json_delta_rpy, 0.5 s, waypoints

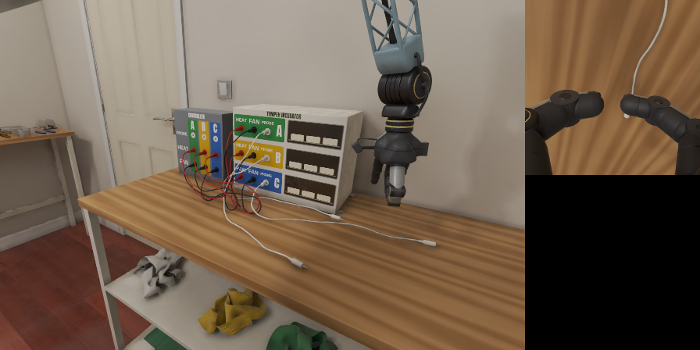R 727 -295 949, -1 -8 -100, 97 23 -2, 16, tips 0 -21 158, 30 125 156, 0 18 160, -30 125 157. Camera 39 -326 1222, 81 49 -33, 53 -85 3

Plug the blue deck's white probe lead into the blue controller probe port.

{"arm": {"position": {"x": 64.4, "y": -99.9, "z": -70.4}, "rotation": {"roll": 0.2, "pitch": -0.8, "yaw": -0.9}, "grip": 0.11, "thumb": {"thumb_x": 0.0, "thumb_y": -0.1, "thumb_z": -0.1}, "index": {"index_x": 0.0, "index_y": -0.1, "index_z": 0.1}, "middle": {"middle_x": 0.0, "middle_y": 0.1, "middle_z": -0.1}, "ring": {"ring_x": 0.0, "ring_y": -0.2, "ring_z": 0.2}}}
